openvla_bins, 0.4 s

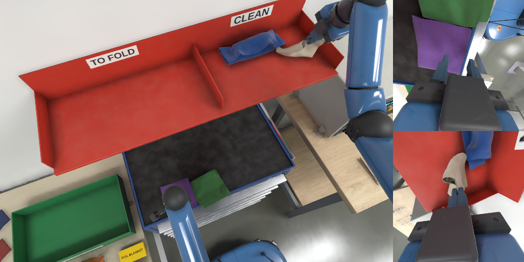R 379 -302 773, -12 8 99, -35 -94 3, 3. L -63 293 914, 1 41 91, 37 85 -39, 44. Base. Camera 991, -2 -44 -90

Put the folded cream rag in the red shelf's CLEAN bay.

133 147 136 127 128 128 0 128 128 128 128 128 128 121 128 128 128
